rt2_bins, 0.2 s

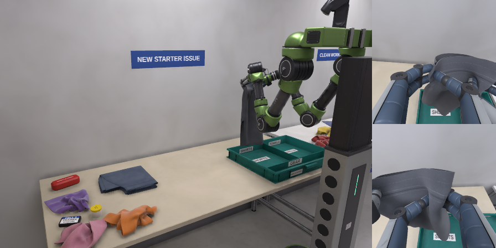R 614 -55 533, 83 9 -55, 8 -100 -5, 1, tips 0 -8 141, 12 9 144, -12 11 144. L 613 49 560, 83 -7 -56, -5 -100 4, 0, tips 0 6 140, 12 -10 144, -12 -10 144. Base. Camera -779 1350 815, 82 -49 -28, -51 -86 0

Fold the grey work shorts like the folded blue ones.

0 128 128 127 128 128 128 255 128 128 128 128 128 128 128 128 128 129 129 127 128 128 128 255 128 128 128 128 128 128 128 128 128 128 128 128
